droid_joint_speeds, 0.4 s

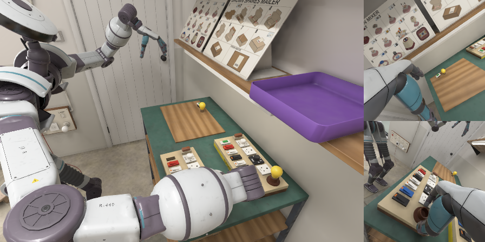R joints 98 70 -86 79 125 -77 -92, 663 -499 72, 1 1 -100, -4 100 1, 32, tips 21 21 153, 22 93 155, 9 54 84. L joints 87 62 -28 123 70 -105 44, 611 330 412, 0 0 -100, -100 0 0, 119, tips 22 14 152, 30 -130 154, 6 -130 154. Torso joints 480. Base. Camera 431 -898 727, 23 80 -55, 96 -29 -2

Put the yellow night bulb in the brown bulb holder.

[0.18, -0.04, -0.01, 0.23, -0.04, 0.18, 0.59, 0.54, -0.002, -0.017, 0.000, 0.001, 0.018, 0.001, -0.002, 0.002, 0.012, -0.01, -0.01, -0.01, -0.01, -0.01, 0.01, 0.00, 0.00, 0.000, 0.000, 0.000, 0.000, 0.000, 0.000, 0.000, 0.000, 0.000, 0.003, 0.000, 0.000, 0.000]
